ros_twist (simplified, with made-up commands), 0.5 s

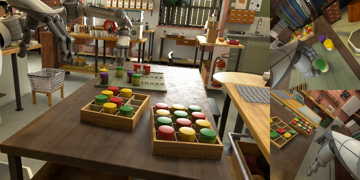R 616 -291 253, 0 0 -100, 100 0 0, 104, tips 9 -10 133, 25 112 135, 6 113 135, -11 113 131. L 614 444 95, 0 -1 -100, -26 97 -1, 52, tips 13 -17 134, 26 -85 136, 7 -85 136, -11 -43 71. Base. Camera 938 -800 365, -17 93 -32, 98 20 6

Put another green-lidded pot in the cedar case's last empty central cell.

right_twist: {linear: {x: 0.000, y: 0.000, z: 0.000}, angular: {x: 0.00, y: 0.00, z: 0.00}}
right_gripper: {position: 0.104}
right_thumb: {thumb_x: 0.000, thumb_y: 0.000, thumb_z: 0.000}
right_index: {index_x: 0.000, index_y: 0.000, index_z: 0.000}
right_middle: {middle_x: 0.000, middle_y: 0.000, middle_z: 0.000}
right_ring: {ring_x: 0.000, ring_y: 0.000, ring_z: 0.000}
left_twist: {linear: {x: 0.002, y: -0.002, z: -0.027}, angular: {x: 0.00, y: 0.00, z: 0.00}}
left_gripper: {position: 0.052}
left_thumb: {thumb_x: 0.000, thumb_y: 0.000, thumb_z: 0.000}
left_index: {index_x: 0.000, index_y: 0.000, index_z: 0.000}
left_middle: {middle_x: 0.000, middle_y: 0.000, middle_z: 0.000}
left_ring: {ring_x: 0.000, ring_y: 0.000, ring_z: 0.000}
cmd_vel: {linear: {x: 0.000, y: 0.000}, angular: {z: 0.000}}
